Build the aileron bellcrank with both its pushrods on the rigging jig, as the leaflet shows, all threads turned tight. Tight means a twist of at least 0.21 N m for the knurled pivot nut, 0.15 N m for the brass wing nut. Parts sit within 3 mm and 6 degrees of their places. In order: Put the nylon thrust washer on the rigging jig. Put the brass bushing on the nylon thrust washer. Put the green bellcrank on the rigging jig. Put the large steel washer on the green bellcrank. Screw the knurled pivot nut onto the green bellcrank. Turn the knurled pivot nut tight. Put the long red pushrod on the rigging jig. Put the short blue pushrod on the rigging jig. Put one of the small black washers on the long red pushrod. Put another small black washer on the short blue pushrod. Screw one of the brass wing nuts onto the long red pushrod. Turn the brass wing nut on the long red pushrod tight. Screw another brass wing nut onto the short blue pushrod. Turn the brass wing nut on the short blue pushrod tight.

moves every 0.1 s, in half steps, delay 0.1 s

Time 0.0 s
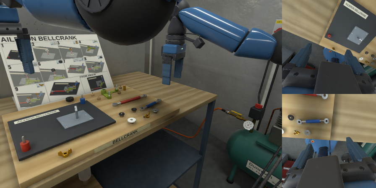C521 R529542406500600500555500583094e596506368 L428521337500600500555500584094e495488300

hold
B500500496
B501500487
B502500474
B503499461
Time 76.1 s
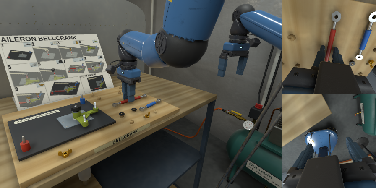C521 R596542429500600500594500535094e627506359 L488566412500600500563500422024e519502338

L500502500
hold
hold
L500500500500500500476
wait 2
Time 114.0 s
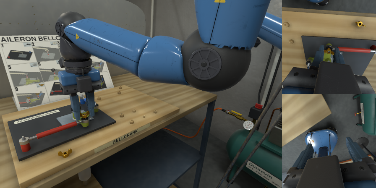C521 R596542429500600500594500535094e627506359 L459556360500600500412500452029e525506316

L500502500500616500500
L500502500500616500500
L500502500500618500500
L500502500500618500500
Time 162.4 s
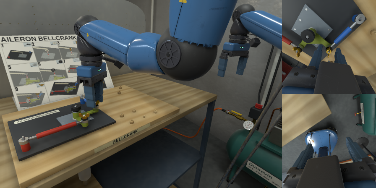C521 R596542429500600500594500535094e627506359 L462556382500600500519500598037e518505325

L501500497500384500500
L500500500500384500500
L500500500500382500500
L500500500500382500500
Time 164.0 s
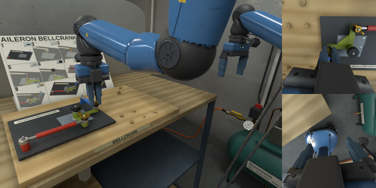C521 R596542429500600500594500535094e627506359 L462556382500600500414500449013e517505326

L500500500500612500500
L500500500502616499500
L500500500502616499500
L500500500500616500500
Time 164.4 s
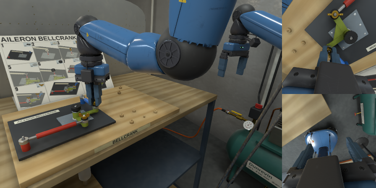C521 R596542429500600500594500535094e627506359 L462556382500600500404500526013e518505326

L500500500500618500500
L500500500500618500500
L500500500500616500500
L500500500500616500500
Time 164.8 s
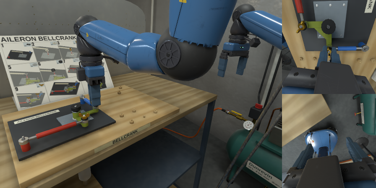C521 R596542429500600500594500535094e627506359 L462556382500600500461500592013e518505325

L500500500500618500500
L500500500500618500500
L500500500500616500500
L500498500500616500500
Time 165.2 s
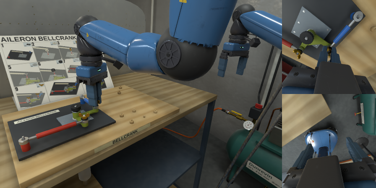C521 R596542429500600500594500535094e627506359 L462557382500600500547500588013e518505325

L500498500500616500500
L500500500500618500500
L500500500500618500500
L500498500500616500500
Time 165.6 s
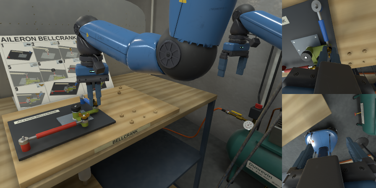C521 R596542429500600500594500535094e627506359 L462557382500600500598500518013e518505325

L500498500500616500500
L500500500500618500500
L500500500500618500500
L500500500500616500500
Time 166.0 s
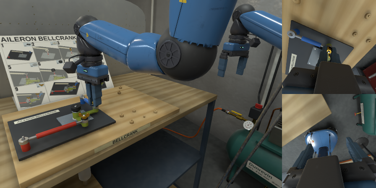C521 R596542429500600500594500535094e627506359 L462557382500600500575500434013e518505325

L500500500500616500500
L500500500500618500500
L502500499500618500500
L502500499500608500500
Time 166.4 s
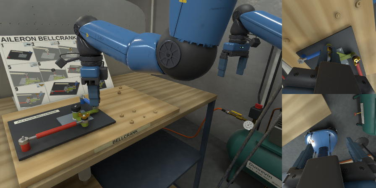C521 R596542429500600500594500535094e627506359 L462557382500600500495500400013e518505325

L500498500500566500500
L500498500499524498500
hold
hold
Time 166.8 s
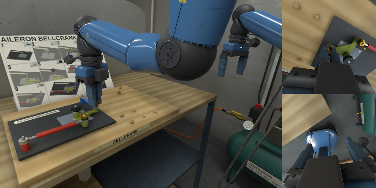C521 R596542429500600500594500535094e627506359 L462557382500600500446500416013e517505326

L500500500500498500524
hold
hold
hold
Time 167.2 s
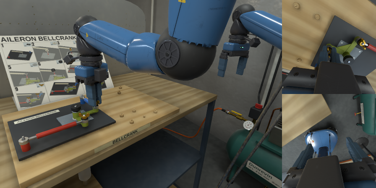C521 R596542429500600500594500535094e627506359 L462557382500600500446500416013e517505326

hold
hold
L502498499500492500500
L502498499500452500500
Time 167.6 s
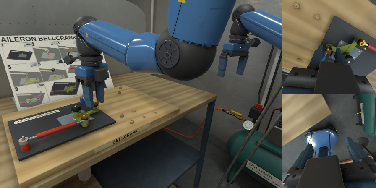C521 R596542429500600500594500535094e627506359 L462557382500600500446500416037e517505326

L500500500501406502500
L500500500501386502500
L500500500500384500500
L500500500502384499500
